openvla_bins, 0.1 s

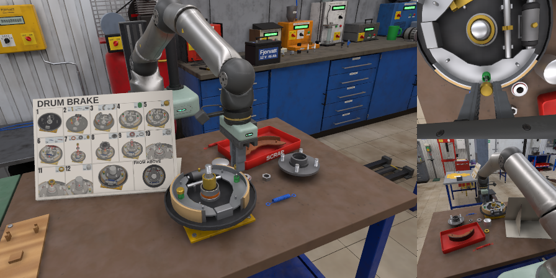R 75 63 684, 5 89 45, -37 -40 84, 18. Camera 487, -6 -89 -44

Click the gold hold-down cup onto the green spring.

127 129 128 128 128 128 1
